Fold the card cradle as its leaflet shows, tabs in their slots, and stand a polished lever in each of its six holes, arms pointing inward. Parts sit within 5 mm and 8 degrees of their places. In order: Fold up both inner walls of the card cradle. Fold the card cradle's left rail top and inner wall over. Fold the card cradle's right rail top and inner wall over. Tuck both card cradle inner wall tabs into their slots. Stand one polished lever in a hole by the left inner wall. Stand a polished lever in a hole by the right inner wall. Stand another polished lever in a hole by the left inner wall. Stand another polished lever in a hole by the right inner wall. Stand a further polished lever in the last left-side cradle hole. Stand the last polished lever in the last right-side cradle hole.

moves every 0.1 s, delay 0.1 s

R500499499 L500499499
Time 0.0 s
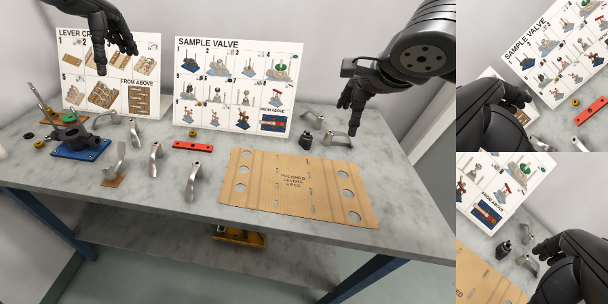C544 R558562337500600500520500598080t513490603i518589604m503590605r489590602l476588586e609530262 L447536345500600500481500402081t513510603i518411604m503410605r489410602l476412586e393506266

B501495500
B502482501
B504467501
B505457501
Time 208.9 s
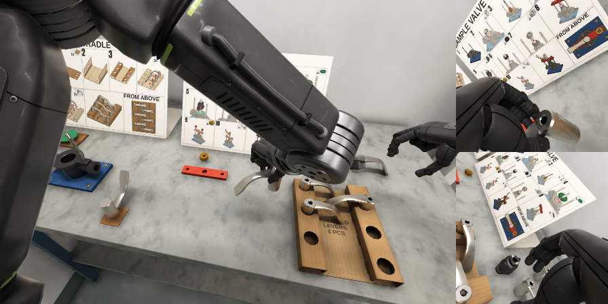C544 R587577320493599512453486587044t513511604i520567605m505568605r491534555l482532550e625545225 L518584318489599505519507402014t513476605i520449605m505449605r492464549l482466544e464501292

Lt500491498i499504499
B500500499
B500497491
B501491476
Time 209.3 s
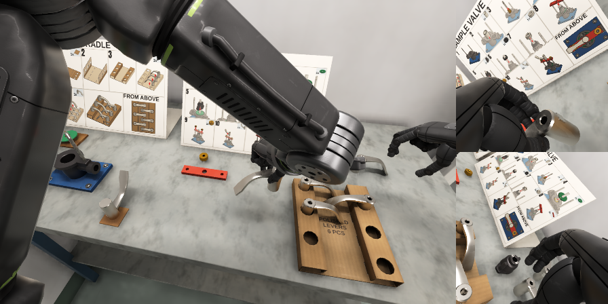C544 R588577320493599512453486587044t513511604i520567605m505568605r491534555l482532550e625545225 L518584318488599505518507402014t512476605i520448606m505449605r492464549l482466544e464501292

B502484460
B502479446
B502476438
B502475435
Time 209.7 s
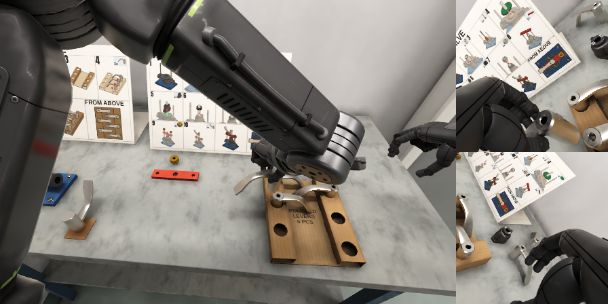C544 R588577320493599512453486587044t513511604i520567605m505568605r491534555l482532550e624545227 L519584318488599505518507402014t512475605i520448606m505449605r492464549l482466544e461501291

B502476436
B502479443
B501483455
B501488470
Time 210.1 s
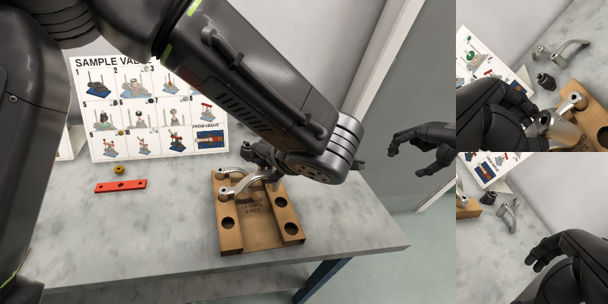C544 R587577320493599513453486587044t513511604i520567605m505568605r491534555l482532550e623545227 L518584318488599505518507402014t512475605i520448606m505449605r492464549l482466544e461501292

B501495486
hold
hold
hold
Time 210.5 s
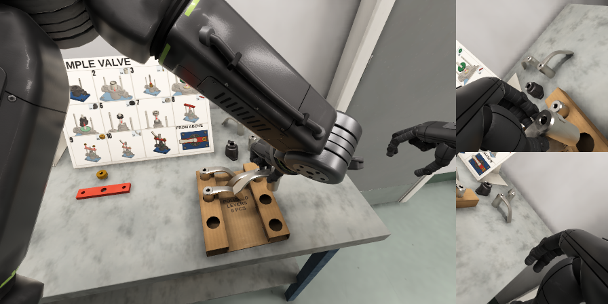C544 R587577320493599512452486587044t513511604i520567605m505568605r491534555l482532550e625545225 L518584319488599505518507402014t512475605i520448606m505449605r492464549l482466544e463501292

hold
hold
hold
hold
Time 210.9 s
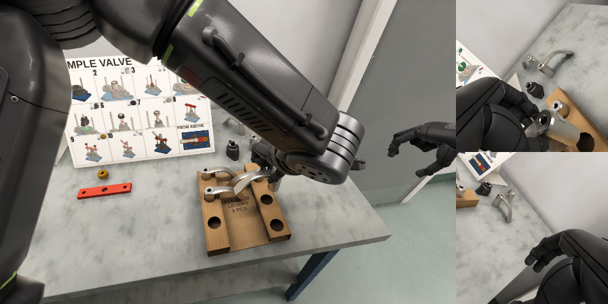C544 R588577320493599512453486587044t513511604i520567605m505568605r491534555l482532550e625545225 L518584318488599505518507402014t512475605i520448606m505449605r492464549l482466544e464501292

hold
hold
hold
L498509499
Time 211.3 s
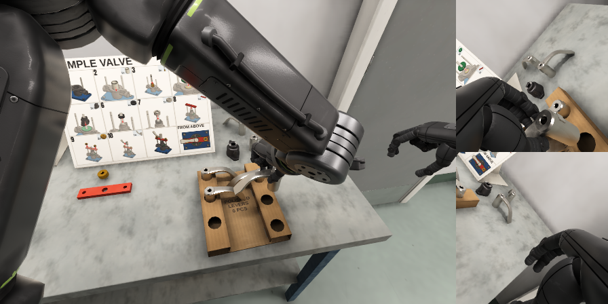C544 R588577320493599512453486587044t513511604i520567605m505568605r491534555l482532550e625545225 L518584318488599505518507402014t512475605i520448606m505449605r492464549l482466544e464501292

L496520500500499500500e504514512
L495528500e505522519
L495529500
L496522499
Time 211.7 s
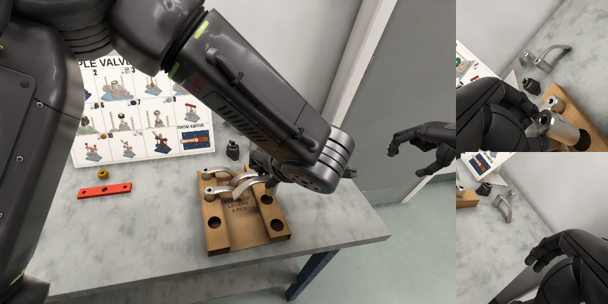C544 R587577320493599512453486587044t513511604i520567605m505568605r491534555l482532550e625545225 L518591319488599505519507402014t512475605i520448606m505449605r492464549l482466544e465504295

hold
hold
hold
hold
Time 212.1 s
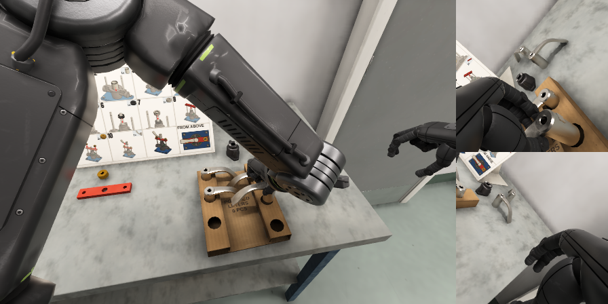C544 R587577320493599512453486587044t513511604i520567605m505568605r491534555l482532550e625545225 L517595319488599505519507402014t512475605i520448606m505449605r492464549l482466544e466508298

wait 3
L498498499
hold
hold
L498499500
hold
hold
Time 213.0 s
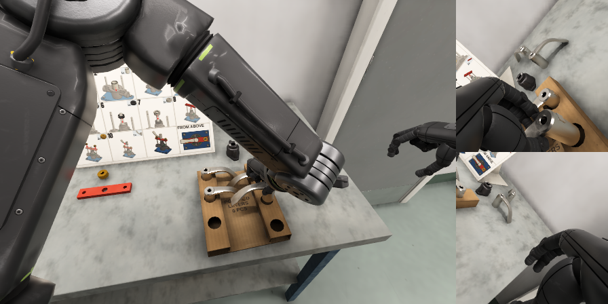C544 R587577320493599512453486587044t513511604i520567605m505568605r491534555l482532550e625545225 L517595319488599505519507402014t512475605i520448606m505449605r492464549l482466544e466508298

hold
L499501498503498499500e503504502
L499504498505496498500
L499507498e505512507
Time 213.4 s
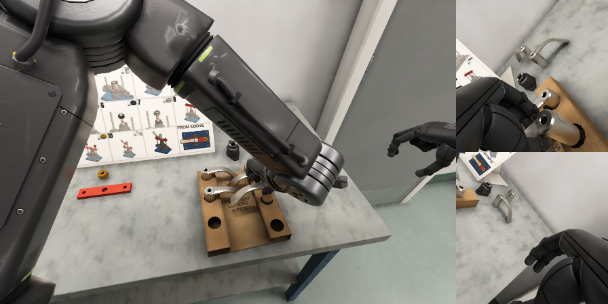C544 R587577320493599512453486587044t513511604i520567605m505568605r491534555l482532550e625545225 L517596319489599506520508402014t512475605i520448606m505449605r492464549l482466544e466508298

L499510498e503515510
L499513499501499499500e502517512
L499515499e503517511
L499516499e504517510
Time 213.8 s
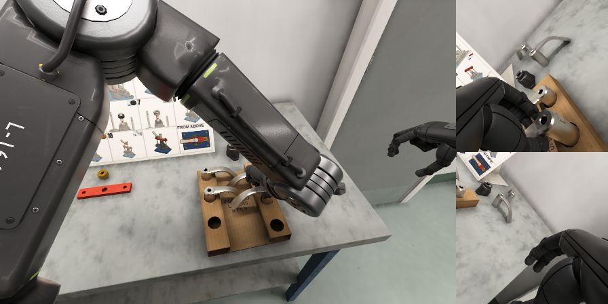C544 R587577320493599512453486587044t513511604i520567605m505568605r491534555l482532550e625545225 L517599319490599509523511403014t512475605i520448606m505449605r492464549l482466544e467512301

L499516499
L499511499
hold
hold
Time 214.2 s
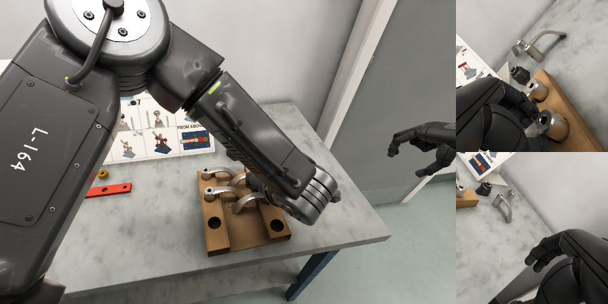C544 R587577320493599512453486587044t513511604i520567605m505568605r491534555l482532550e625545225 L517604319490599509523511403014t512475605i520448606m505449605r492464549l482466544e468516303

hold
hold
hold
R482499512500502499500 L499500499t500494498m500502499
R465498526500504498500 L499501499t500498500i500501500m500501500
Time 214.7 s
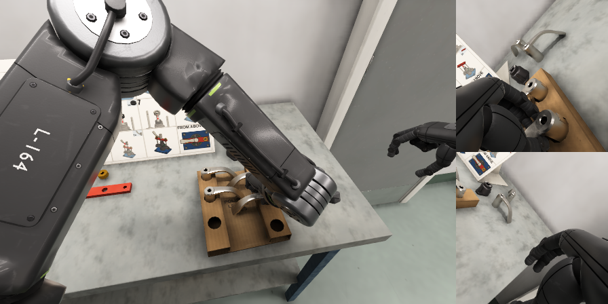C544 R587577320493599512453486587044t513511604i520567605m505568605r491534555l482532550e625545225 L517605319490599509523511403014t512475605i520448606m505449605r492464549l482466544e468517304

R451499536500505497500 Lt500501500i500499500m500499500
R446500540500506497500e481469556 Lt500501500i500498500m500499500
R445502541500506497500e475470559 Lt500502500i500498500m500498500
R445503541500506497500e470472559 L499497499t500502500i500497500m500497500
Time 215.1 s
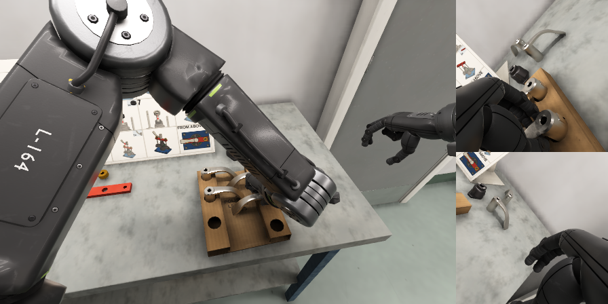C544 R576577330496599512457488589044t513511604i520567605m505568605r491534555l482532550e622538238 L517605319490599509523511403017t512477605i520447606m505448605r492464549l482466544e469517304

R445506541500506497500e465477560 L497484500t500505500i500494500m500493500r500500501l500500501
R444508541500506497500e460481559 L494469501t501510500i500489500m500489500e487475488
R444510541501506498500e456486557 L486460504500505500500t501511500i500488500m500488500r500503503l501502503e479461479
R444512540501506498500 L478459507500509499500t501507500r500502503l501502503e468459477
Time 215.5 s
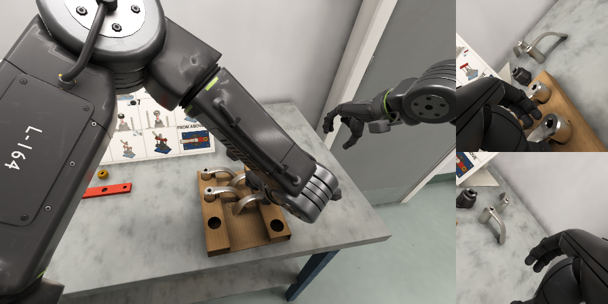C544 R559579343501599510462491592044t513511604i520567605m505568605r491534555l482532550e611529257 L516601319490599509523511403030t512483605i520440606m505440606r492464549l482466545e467514302

R445514540501506497500 L468463511500515499500r500501503e450466483
R446516540501506497500 L461468514501519499500r500500502e435476489
R446519540500507497500 L454474516501522499500r500500502l500500502e424486491
R447522540500507498500 L451478517501523498500r500500502
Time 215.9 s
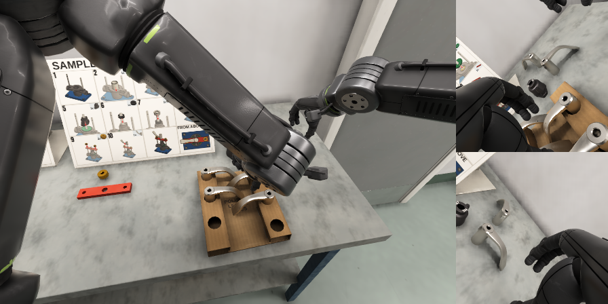C544 R542583356504599510468492594044t513511604i520567605m505568605r491534555l482532550e596527274 L508589323492599510510511401045t513490605i520432606m505432606r492467553l482468548e453502296

R448523539500506498500 L450481517500523498500t500499500e407512493
R451523536501505498500 L450483517500524498500r500500501e401529493
R464516525501504498500 L451486517500524498500l500499501e400544491
R479509514 L450488518501523498500e405555485
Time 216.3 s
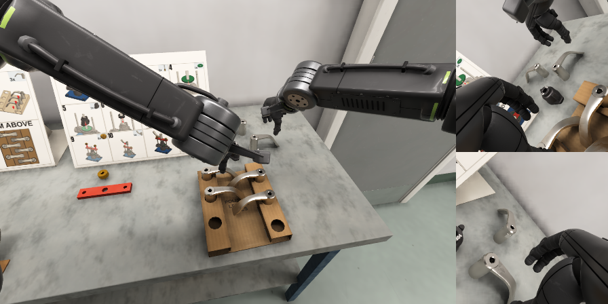C544 R526591369507599508474494596044t513511604i520567605m505568605r491534555l482532550e578531287 L493582328497599512484511402044t513489605i520432606m505432606r492467555l482468549e424504293

L450489518501523499500e414561478
L450490518501523499500e425564472
L451492518501523499500e437563469
L450494519500523499500e450556468
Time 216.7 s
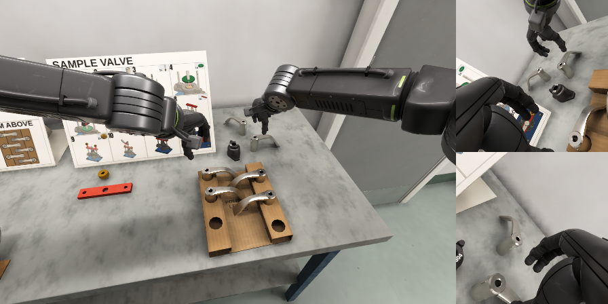C544 R521593373509599509476494597044t513511604i520567605m505568605r491534555l482532550e572533290 L478579334503599512459512410044t513489605i520432606m505432606r492467555l482467550e395522287

L449497519500523499500e463546469
L450499519500524499500
L451500519501524498500
L454500518501523498500
